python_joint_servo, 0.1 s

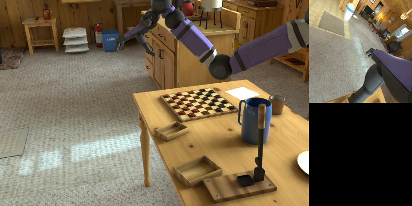R joints -4 52 90 -9 -105 12, 660 65 472, 0 0 -100, 100 0 0, 93, tips 15 -37 105, 21 130 99, 4 132 103, -13 132 99, -32 124 77. Torso joints 590. Base. Camera 102 1163 835, 36 -83 -43, -92 -39 -3
arm.servo_j([-0.069, 0.909, 1.564, -0.154, -1.831, 0.205])
arm.gripper.move(0.093)
arm.move_thumb(0.015, -0.037, 0.105)
arm.move_index(0.021, 0.130, 0.099)
arm.move_middle(0.004, 0.132, 0.103)
arm.move_ring(-0.013, 0.132, 0.099)
arm.move_little(-0.032, 0.124, 0.077)
torso.move(0.590)
base.move(0.000, 0.000, 0.000)

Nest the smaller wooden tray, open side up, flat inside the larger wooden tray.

arm.servo_j([-0.069, 0.909, 1.564, -0.161, -1.831, 0.210])
arm.move_middle(0.004, 0.132, 0.102)
base.move(0.052, 0.039, -0.103)
